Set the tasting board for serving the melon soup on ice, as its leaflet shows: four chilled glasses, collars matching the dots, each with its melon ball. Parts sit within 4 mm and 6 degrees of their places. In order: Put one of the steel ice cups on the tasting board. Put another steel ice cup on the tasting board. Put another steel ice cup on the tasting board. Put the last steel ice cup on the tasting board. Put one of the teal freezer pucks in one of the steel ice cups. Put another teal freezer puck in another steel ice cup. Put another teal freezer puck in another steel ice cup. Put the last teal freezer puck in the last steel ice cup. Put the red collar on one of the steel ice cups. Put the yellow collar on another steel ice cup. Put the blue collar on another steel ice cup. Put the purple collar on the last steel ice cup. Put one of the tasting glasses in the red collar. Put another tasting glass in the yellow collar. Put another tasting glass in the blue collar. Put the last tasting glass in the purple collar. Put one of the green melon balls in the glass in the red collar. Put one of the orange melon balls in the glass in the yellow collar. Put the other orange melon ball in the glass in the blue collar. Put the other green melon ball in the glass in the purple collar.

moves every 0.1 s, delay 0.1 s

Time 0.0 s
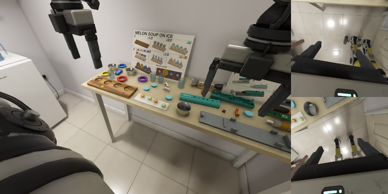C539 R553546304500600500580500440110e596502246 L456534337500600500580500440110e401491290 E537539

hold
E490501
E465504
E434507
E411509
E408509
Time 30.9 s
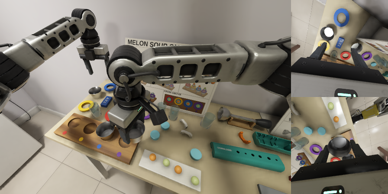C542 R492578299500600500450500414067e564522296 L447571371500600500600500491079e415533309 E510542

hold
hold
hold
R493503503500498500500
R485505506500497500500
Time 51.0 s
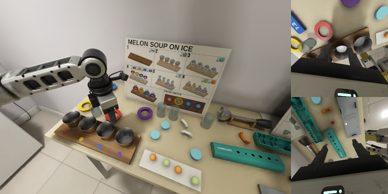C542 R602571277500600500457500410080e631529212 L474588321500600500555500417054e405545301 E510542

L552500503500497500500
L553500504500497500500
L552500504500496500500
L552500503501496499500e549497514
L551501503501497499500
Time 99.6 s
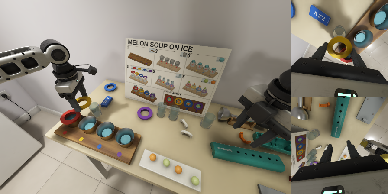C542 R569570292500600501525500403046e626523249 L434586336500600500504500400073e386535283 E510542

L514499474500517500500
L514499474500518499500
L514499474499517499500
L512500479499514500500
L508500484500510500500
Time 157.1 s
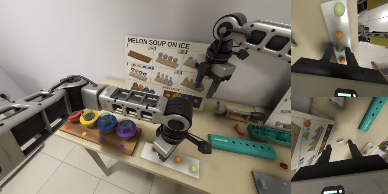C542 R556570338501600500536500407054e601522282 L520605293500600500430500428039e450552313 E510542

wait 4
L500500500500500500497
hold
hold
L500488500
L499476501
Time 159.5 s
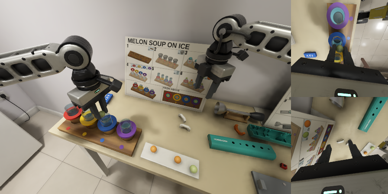C542 R556571338500600500536500407054e601522282 L457579318501600500454500411023e391534290 E510542

L453499519500494501500
L454499518500493500500
L455500518500494500500
L459500516500495501500
L466499514501495501500
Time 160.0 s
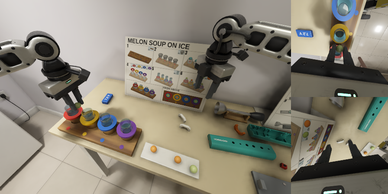C542 R556571338500600500536500407054e601522282 L432578327500600499464499407023e382533277 E510542

L475499511501496500500
L483500507500498500500
L491500503
hold
hold
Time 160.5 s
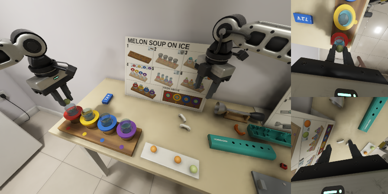C542 R556571338501600500536500407054e601522282 L424578331500600500467500405023e380532274 E510542

hold
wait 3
L500510500
L500518501
L499514500
L500506500500500500509
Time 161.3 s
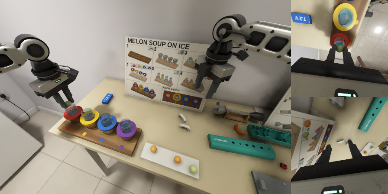C542 R556571338501600500536500407054e601522282 L424583331500600500467500405023e380533274 E510542

L500502500
hold
hold
hold
hold
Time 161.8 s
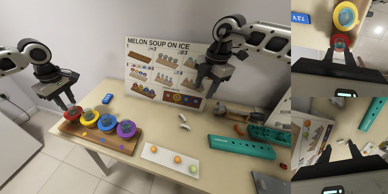C542 R556571338501600500536500407054e601522282 L424584331500600500467500405032e380533274 E510542

hold
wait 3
L505490498
L512482495
L526486489
L539495484e507498515
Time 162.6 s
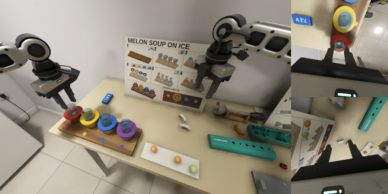C542 R556571338501600500536500407054e601522282 L428579329500600500467500405032e381533276 E510542

L547500481
L548501481500500500507
L548502480
L548503480
L548503480
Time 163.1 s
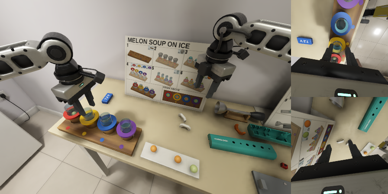C542 R556570338501600500536500407054e601522282 L454578319500600500467500405039e391533290 E510542

L548502480
L548502480
L548502481
L548502481
L548503481e547501524
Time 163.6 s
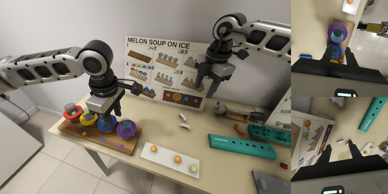C542 R556570338501600500536500407054e601522282 L480580308500600500467500405039e412536307 E510542

L547508481e549502520
L544514482e547507515
L537517484e539509510
L530518487
L522516491
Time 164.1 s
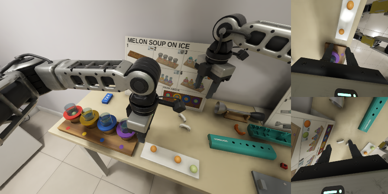C542 R556571338501600500536500407054e601522282 L502585300500600500467500405039e432538314 E510542

L515511495
L507506497
hold
hold
hold
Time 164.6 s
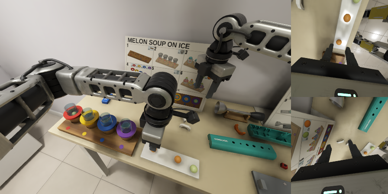C542 R556571338501600500536500407054e601522282 L509591297500600500467500405039e439541315 E510542

hold
L500511501
L499523502
L498528502
L499526501
L500520500
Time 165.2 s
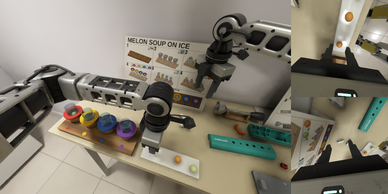C542 R556571338501600500536500407054e601522282 L509600297500600500467500406039e438547313 E510542

L500513500
L500506500
hold
hold
L500500500500500500481
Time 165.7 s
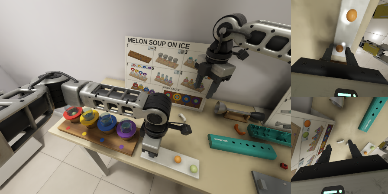C542 R556571338501600500536500407054e601522282 L509605297500600500467500406039e438549313 E510542

hold
hold
hold
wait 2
L500488500
L499475500
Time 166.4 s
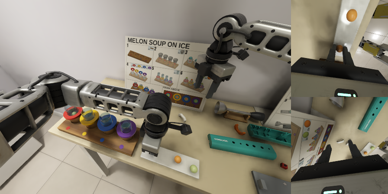C542 R556571338501600500536500407054e601522282 L509605297500600500467500406022e438549313 E510542

L493465503
L485460507
L474462511
L465468515
L458476518
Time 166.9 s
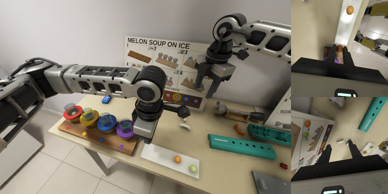C542 R556571338500600500536500407054e601522282 L500585301501600500467500405022e427538313 E510542

L455483519
L454491519
L453497520
L452500521e458495472
L452500521
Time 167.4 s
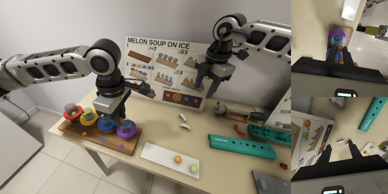C542 R556571338500600500536500407054e601522282 L475579311501600500467500406022e401535300 E510542

L452499520
L454499520
L459499518
L465499515
L474499511
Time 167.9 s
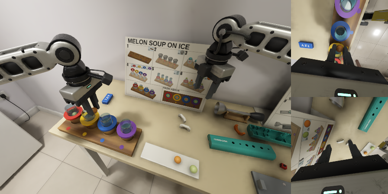C542 R556571338500600500536500407054e601523282 L450579322501600500467500406022e387534285 E510542

L482500508
L491500504
hold
L500500500
hold
hold
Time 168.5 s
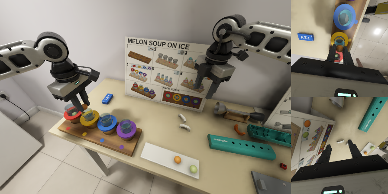C542 R556571338501600500536500407054e601522282 L443579324500600500467500406022e385533283 E510542

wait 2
L501509500
L501517499
L501514499
L500506500500499500510
L500502500
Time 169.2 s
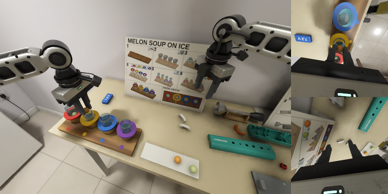C542 R556571338501600500536500407054e601522282 L444584324500600500467500405022e385535283 E510542

hold
hold
hold
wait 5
L505490498
L512482495
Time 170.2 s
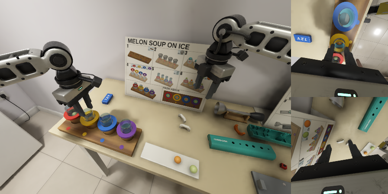C542 R556571338501600500536500407054e601522282 L444584324500600500468500405032e386535283 E510542

L526486489
L539496483e518499523
L545501481e524500528
L547502480500500500507
L547502480
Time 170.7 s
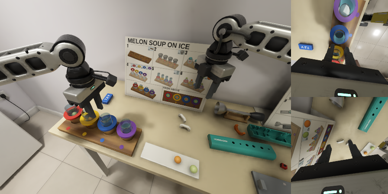C542 R556570338501600500536500407054e601522282 L462578317500600500468500405034e396533296 E510542

L547502480
L548503479
L548504479
L547504480
L547505480
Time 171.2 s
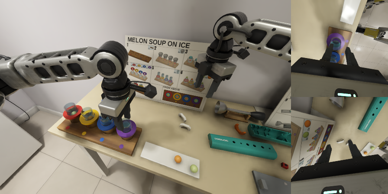C542 R556570338501600500536500407054e601522282 L489580305500600500468500405039e420535311 E510542

L547508480
L546510481
L546511481
L545511481
L540511482e544502498
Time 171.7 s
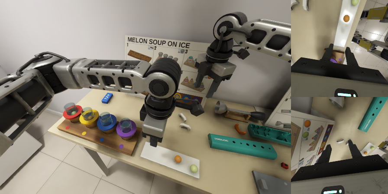C542 R556570338501600500536500407054e601522282 L514584295500600500468500405039e449539315 E510542

L533511485
L523510490
L515508494
L508504497
hold
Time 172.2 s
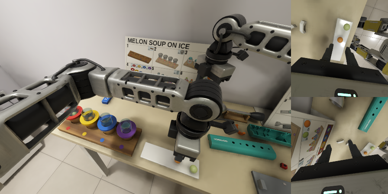C542 R556571338501600500536500407054e601522282 L528591289500600500468500405039e461541314 E510542

hold
hold
hold
L500512500
L500524500
L500529500
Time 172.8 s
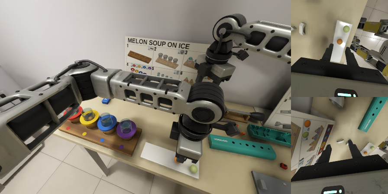C542 R556571338501600500536500407054e601522282 L529593289500600500468500405039e461542314 E510542

L500527500500501500500
L500520499
L500512500
L501506500
L500502500
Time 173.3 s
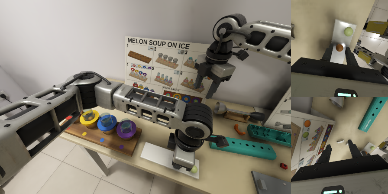C542 R556571338501600500536500407054e601522282 L529605288500600500467500406039e461548312 E510542

hold
L500500500500500500481
hold
hold
hold
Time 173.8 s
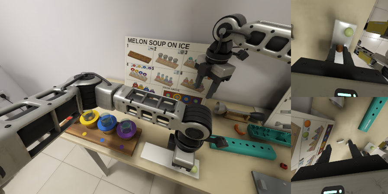C542 R556571338501600500536500407054e601522282 L529605288500600500467500406022e461549312 E510542

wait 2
L500488500
L498475501
L492466504
L483462508
L471468513
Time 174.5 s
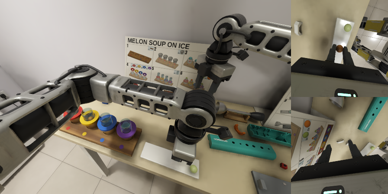C542 R556571338500600500536500407054e601522282 L526594290500600500467500406022e459544314 E510542

L461477518
L456484520
L454486521
L454487521e450490493
L455489521e449489490
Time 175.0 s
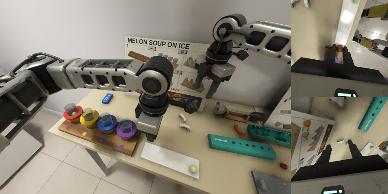C542 R556571338500600500536500407054e601522282 L501582301501600500467500406022e431537314 E510542

L455492521
L454494521
L454496522
L454499521
L459499519
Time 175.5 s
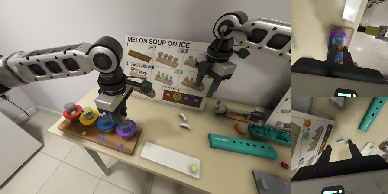C542 R556569338500600500536500407054e601522282 L479578311501600500467500406022e410534306 E510542

L466499515
L475499511
L483499508
L491500505
hold
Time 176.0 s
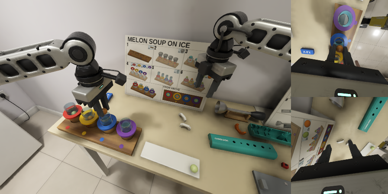C542 R556570338500600500536500407054e601522282 L463577318500600500467500406022e396533295 E510542

hold
hold
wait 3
L500508500
L499515499500499500500
L499513499
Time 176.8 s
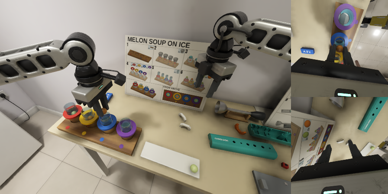C542 R556570338501600500536500407054e601522282 L463580318500600500467500406022e396535295 E510542

L500507500500500500510
hold
hold
hold
hold
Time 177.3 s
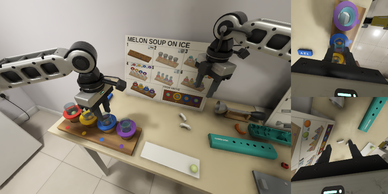C542 R556570338501600500536500407054e601522282 L463582318500600500468500405032e396535295 E510542

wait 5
L505490497
L513482493
L528487487
L541497481
L547503478
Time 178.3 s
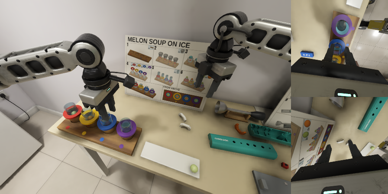C542 R556570338501600500536500407054e601522282 L472577314500600500468500405032e400534299 E510542

L549505477500500500507
L549505476e548501523
L548506476e550499519
L548507477
L549508477500500499500
